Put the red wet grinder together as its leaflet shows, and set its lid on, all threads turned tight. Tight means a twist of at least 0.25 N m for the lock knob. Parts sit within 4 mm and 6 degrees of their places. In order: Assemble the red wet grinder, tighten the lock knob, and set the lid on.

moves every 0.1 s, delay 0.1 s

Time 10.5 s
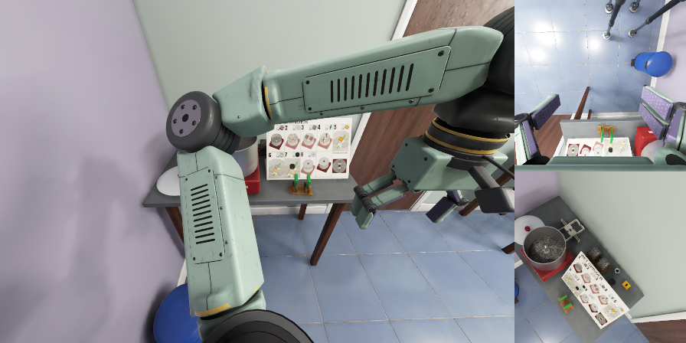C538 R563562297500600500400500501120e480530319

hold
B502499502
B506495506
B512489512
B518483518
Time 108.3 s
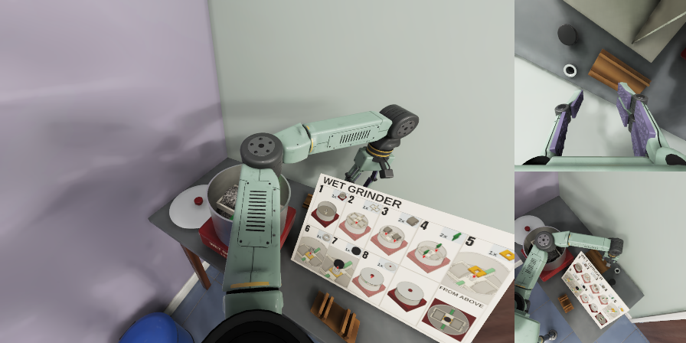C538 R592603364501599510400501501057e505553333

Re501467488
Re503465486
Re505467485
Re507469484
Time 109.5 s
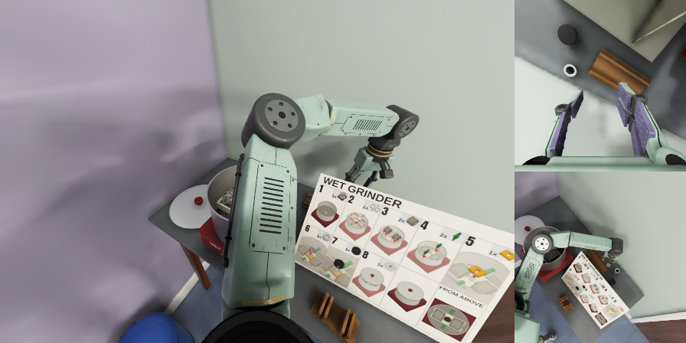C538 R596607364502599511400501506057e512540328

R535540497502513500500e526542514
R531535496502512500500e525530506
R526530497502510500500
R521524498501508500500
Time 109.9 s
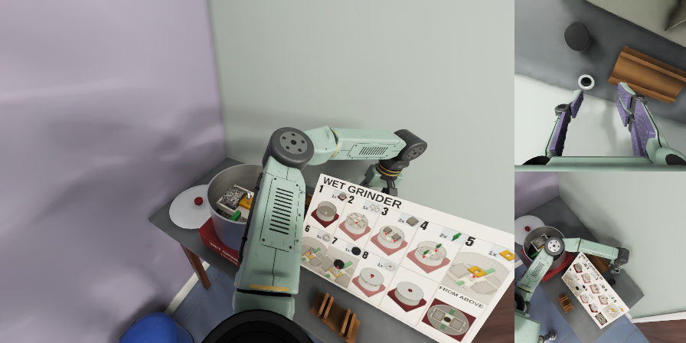C538 R609622362503599512403500523057e522554331

R516519499501506499500
R509513499501504499500
R504510499
R501505500
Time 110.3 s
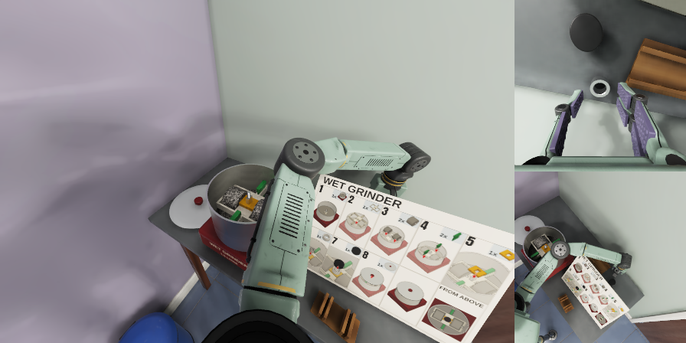C538 R615629362504599513405500530057e525557331

hold
R500500500
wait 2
Re502493498
Re505480493
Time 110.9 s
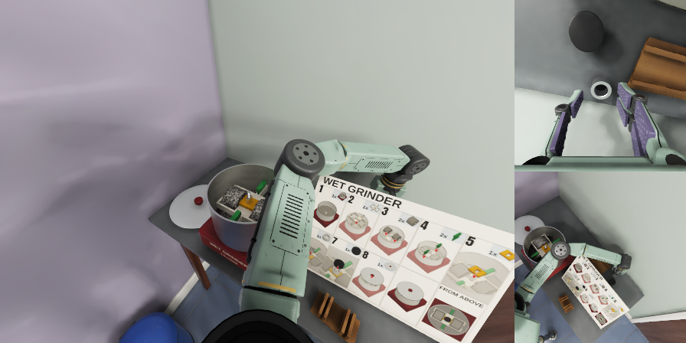C538 R615630362504599513405500530057e525558331

R500500499e509472489
Re511471487
R500500500e512473486
Re513475485
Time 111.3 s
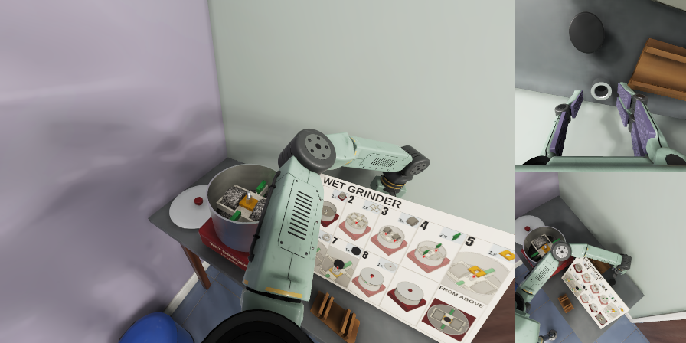C538 R615631361504599513405500530057e528549327

Re514477484
Re515479483
Re513483485
hold
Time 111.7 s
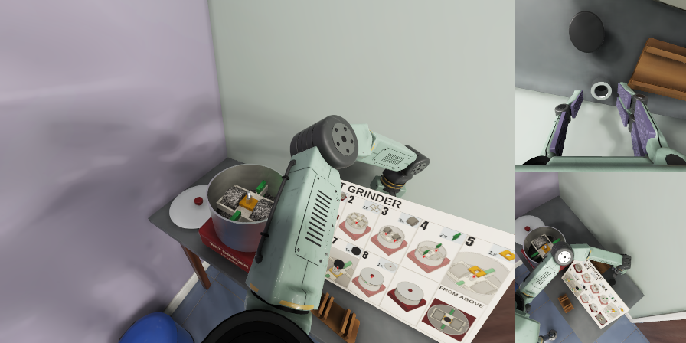C538 R615631362505599513405500530057e535537319

hold
hold
hold
R500502501
R499504501
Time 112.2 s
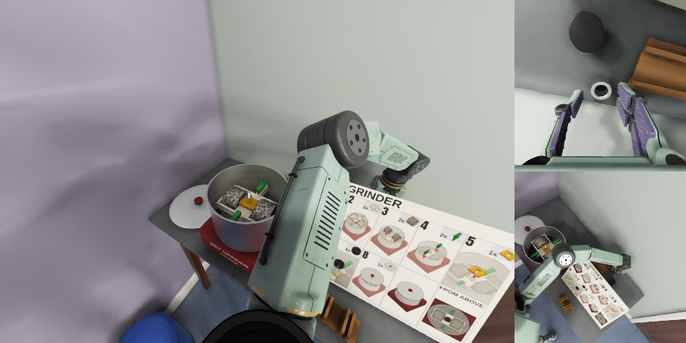C538 R615631362504599513405500530057e535537319

R499506501e498506505
R499505501e497507506
R500505501e498508506
R500506500500500501500e498508505
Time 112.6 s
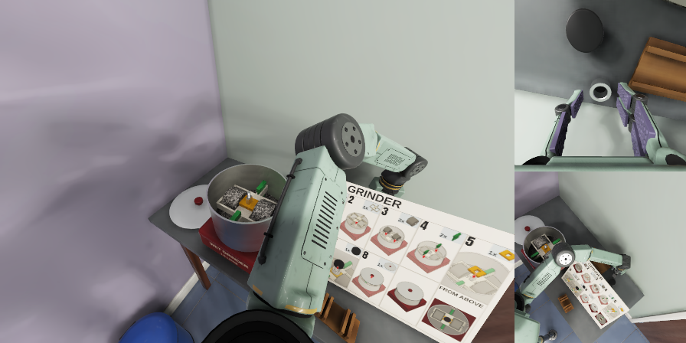C538 R615633362504599513405500530057e535539320

R500506500e498508505
R500506500500500500500e497507505
R500506500e497508505
R500506500500500500491e497507504
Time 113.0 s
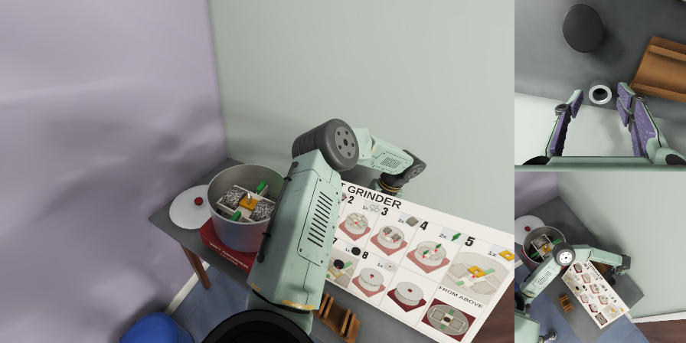C538 R615635362504599513405500530057e534542322

R500505500e498507504
R500505500e497507504
R500504500
hold
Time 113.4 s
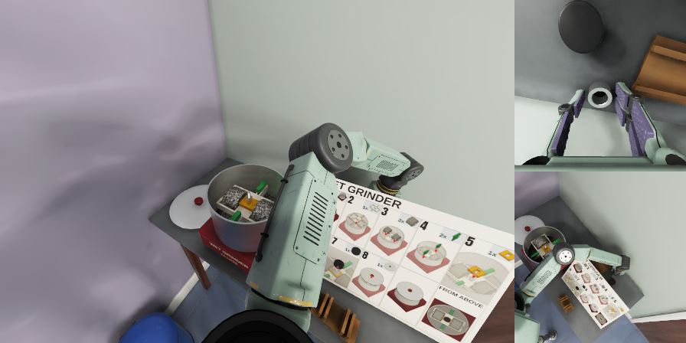C538 R615637362504599513405500530048e533545324

hold
R500500500500500500460
R500500500500500500460
R500500500500500500460
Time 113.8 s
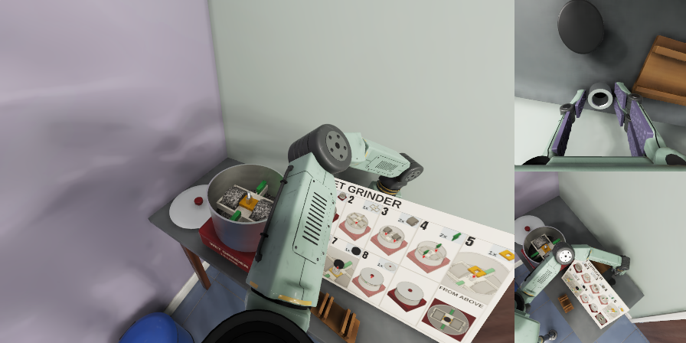C538 R615638362504599513405500530041e533546324

R500500500500500500463
hold
hold
hold
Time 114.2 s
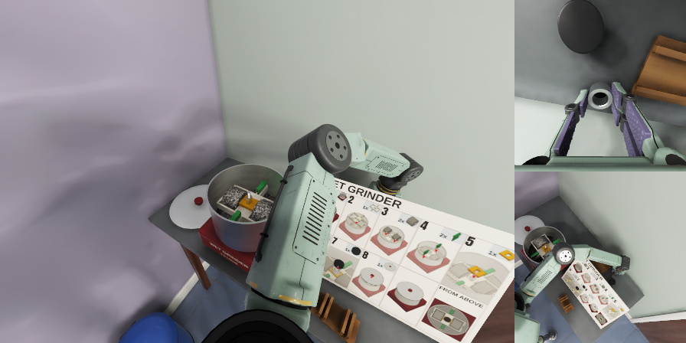C538 R615638362504599513405500530036e533546324

hold
R500490500e495499501
R498479500e490498503
R490467501500496500500e480497506
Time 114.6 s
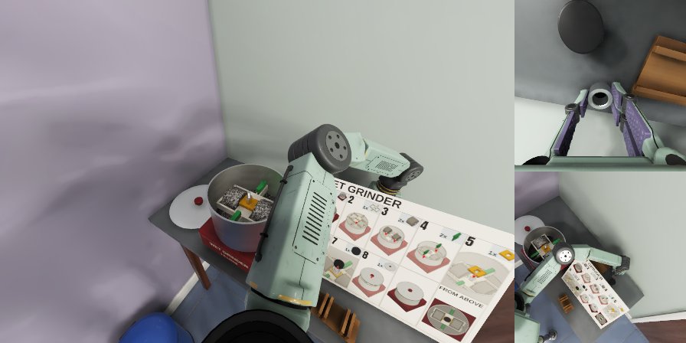C538 R615637362504599513405500530036e532546325

R480462501500491500500e471496508
R471457502500487500500e463496508
R465456502499486500500e460496507
R462456502499486500500e460499507
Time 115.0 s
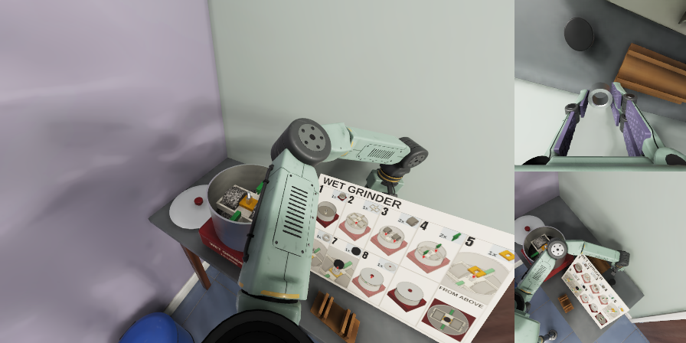C538 R606619362502599514402500518036e517543328

R461457501499486501500e462503506
R460457501500485501500e463506505
R459458501500485501500e464506503
R458459500499485501500e468497498
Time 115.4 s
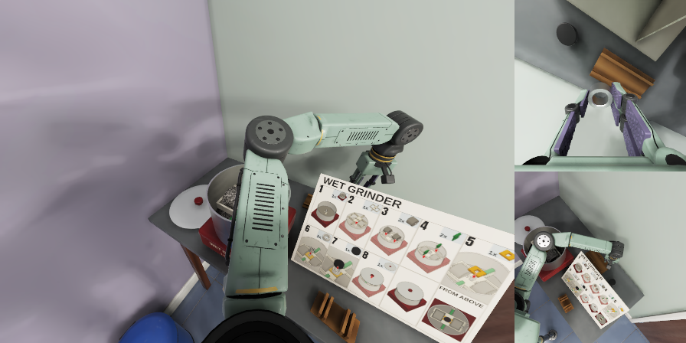C538 R592604363500599514400500500036e505544330

R458460499499485501500e470488493
R458459499500485501500e471491493
R456460498500485500500e469491492
R456463497499485500500e470488489
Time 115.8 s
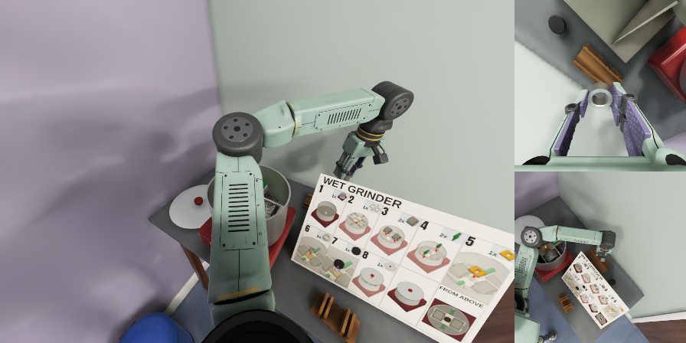C538 R572585363497599514403500477036e488541327

R454463496499485501500
R453466493499485501500
R451469491499485501500
R450476488499486500500
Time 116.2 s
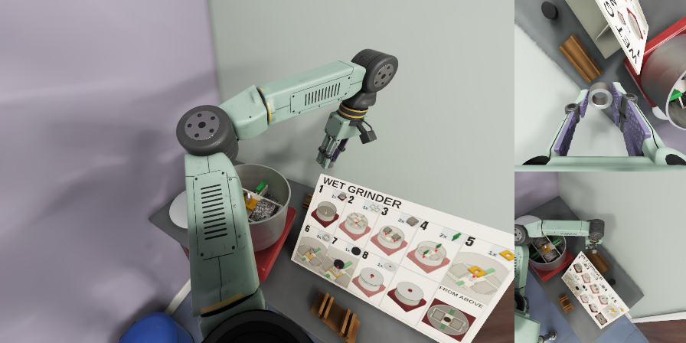C538 R556572361494599512409500459036e478536322

R447481485499485500500
R447491481499485500500
R446499478499485501500
R446508476499485501500
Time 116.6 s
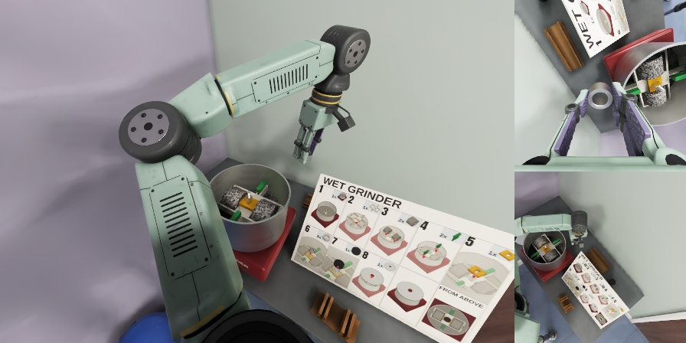C538 R532564354492599511421500439036e457533309

R449513476499485500500
R451517478499486500500
R452518480499486500500
R458518484499488500500
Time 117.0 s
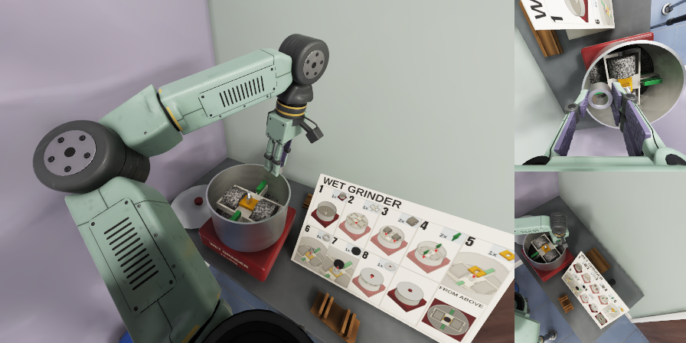C538 R513569346490599509433500426036e443535300

R464518488499489500500
R475518492499492500500
R483518495499493501500e489506487
R491515498e494502492
